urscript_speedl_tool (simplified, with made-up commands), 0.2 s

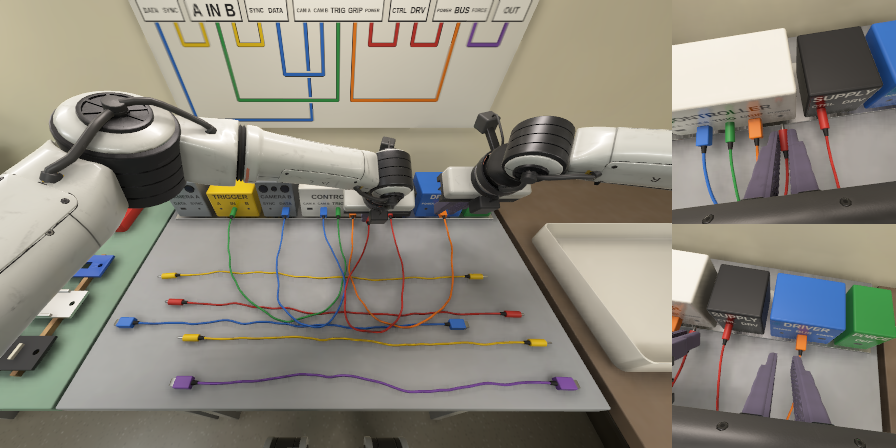R 243 388 398, 0 87 50, 100 0 0, 20. L 80 445 427, 1 86 51, 100 -1 0, 11. Base. Head 0 48. Camera 498, 0 74 67, 100 0 0

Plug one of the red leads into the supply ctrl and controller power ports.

right: speedl(in_tool([0.000, 0.000, 0.000, 0.00, 0.00, 0.00]), a=5)
right: rq_move(216)
left: speedl(in_tool([0.009, -0.004, 0.006, 0.00, 0.00, 0.00]), a=5)
left: rq_move(255)
set_base([0.000, 0.000, 0.00])
set_head([0.00, 0.00])
